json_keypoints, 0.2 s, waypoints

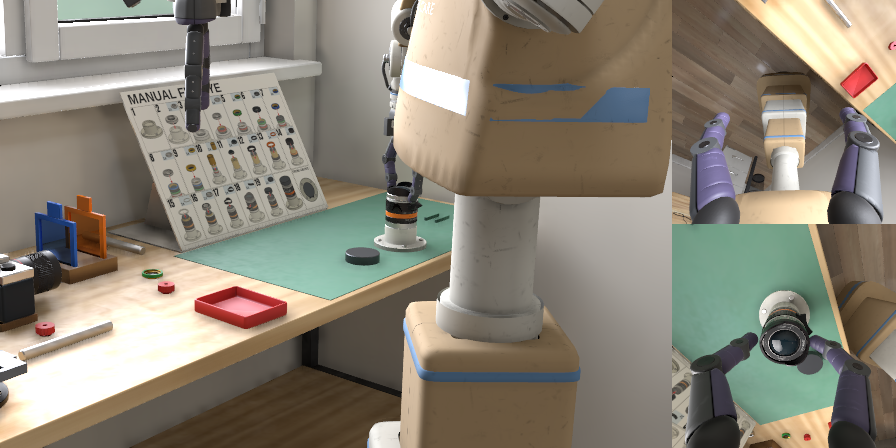R 30 -674 102, 0 0 -100, -37 93 0, 60, tips 0 -39 146, 0 37 147. L 347 -13 351, 0 0 -100, 0 -100 0, 126, tips 0 75 146, 0 -74 147. Base. Camera 260 1179 546, -6 -96 -26, -100 5 3
{"right": {"points": [29.3, -673.5, 221.7, 44.4, -710.7, 101.7, 14.6, -636.4, 101.6], "thumb": [0.0, -39.1, 146.3], "index": [0.0, 37.5, 146.6]}, "left": {"points": [346.9, -13.2, 471.2, 346.8, -86.1, 351.2, 346.8, 60.0, 351.3], "thumb": [0.0, 74.6, 146.0], "index": [0.0, -74.0, 146.6]}, "base": [0.0, 0.0, 0.000]}

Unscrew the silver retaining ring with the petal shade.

{"right": {"points": [28.9, -674.0, 221.3, 8.4, -708.1, 101.3, 49.8, -639.9, 101.4], "thumb": [0.0, -39.7, 146.3], "index": [0.0, 36.6, 146.7]}, "left": {"points": [347.0, -13.1, 471.2, 347.0, -86.2, 351.2, 347.0, 59.9, 351.2]}, "base": [0.6, 0.4, 0.001]}
